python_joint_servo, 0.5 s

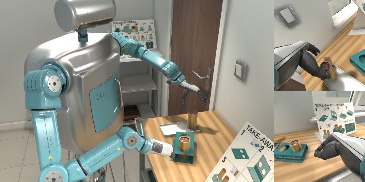R joints 17 25 -47 119 15 -56 73, 395 10 119, 0 67 -74, 100 0 0, 0, tips 16 38 125, 17 50 125, 6 44 74. L joints -35 67 16 125 31 -40 62, 396 396 139, 23 -21 -95, -95 -27 -17, 82, tips 15 2 124, 21 -95 126, 4 -95 126. Torso joints 422. Base. Camera 670 -838 843, -39 80 -45, 90 43 -1
right.servo_j([0.296, 0.437, -0.825, 2.077, 0.257, -0.976, 1.269])
right.gripper.move(0.000)
right.move_thumb(0.016, 0.038, 0.125)
right.move_index(0.017, 0.050, 0.125)
right.move_middle(0.006, 0.044, 0.074)
left.servo_j([-0.603, 1.165, 0.272, 2.175, 0.535, -0.698, 1.077])
left.gripper.move(0.082)
left.move_thumb(0.015, 0.002, 0.124)
left.move_index(0.021, -0.095, 0.126)
left.move_middle(0.004, -0.095, 0.126)
torso.move(0.422)
base.move(0.000, 0.000, 0.000)

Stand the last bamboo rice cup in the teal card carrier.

right.move_thumb(0.015, 0.041, 0.124)
right.move_index(0.018, 0.053, 0.125)
right.move_middle(0.006, 0.044, 0.073)
left.servo_j([-0.488, 1.094, 0.095, 2.079, 0.444, -0.634, 1.060])
left.gripper.move(0.042)
left.move_thumb(0.016, -0.021, 0.124)
left.move_index(0.021, -0.074, 0.125)
left.move_middle(0.004, -0.073, 0.125)
